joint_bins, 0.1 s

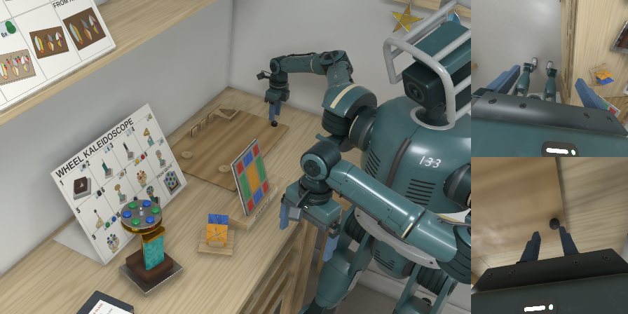R joints 91 144 -123 51 111 -65 -24, -244 -692 65, 0 1 -100, -96 -28 -1, 38. L joints 103 9 -81 87 -77 102 -99, 415 -31 339, 0 0 -100, 0 -100 0, 110. Torso joints 454. Base. Camera 1119 415 1145, -58 -55 -60, -72 69 6

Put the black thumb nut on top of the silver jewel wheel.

132 127 127 124 127 129 126 87 128 128 128 128 128 128 128 255 128 128 128 128
